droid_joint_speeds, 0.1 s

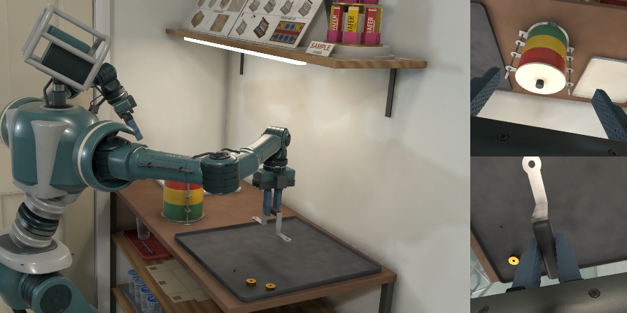R joints 102 77 -96 96 -87 96 -53, 424 -449 162, -1 -2 -100, 95 -31 0, 17. L joints 108 38 -69 133 -85 94 -108, 338 72 297, 42 -21 -88, 44 90 0, 110. Torso joints 367. Base. Camera -782 -1447 725, 70 67 -26, 70 -71 5

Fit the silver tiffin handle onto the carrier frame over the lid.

[0.02, -0.40, 0.16, 0.26, 0.16, 0.12, 0.78, 0.90, 0.00, -0.01, 0.00, 0.00, 0.00, 0.00, 0.01, 0.00, 0.000, 0.000, 0.000, 0.00]
